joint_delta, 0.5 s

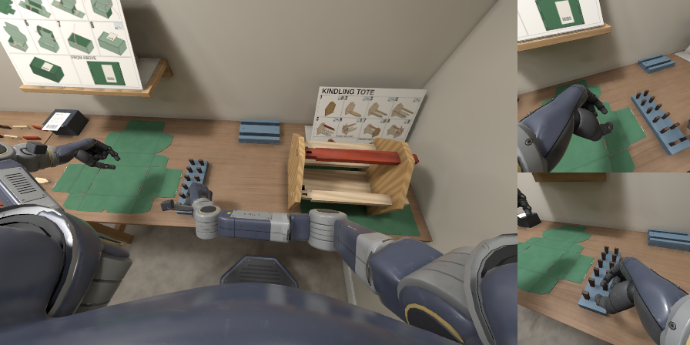R joints -26 31 -67 74 -15 -58 115, 335 278 966, 0 60 -80, 100 0 0, 8, tips 15 30 124, 15 63 125, 6 44 74, -10 40 66, -22 39 60. L joints 76 45 -25 63 64 -97 -34, 415 515 1071, 0 -50 -87, -100 0 0, 9, tips 15 -30 125, 15 -63 126, 6 -44 75, -10 -40 66, -22 -39 60. Torso joints 759. Base. Head 4 60. Camera 99 7 1604, 50 3 -87, 6 -100 0

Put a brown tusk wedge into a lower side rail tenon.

R484491503454475537530501t500500500i500501500m500500500l500500500 Lt500500500i500500500m500500500r500500500l500500500 B500500500 E499500
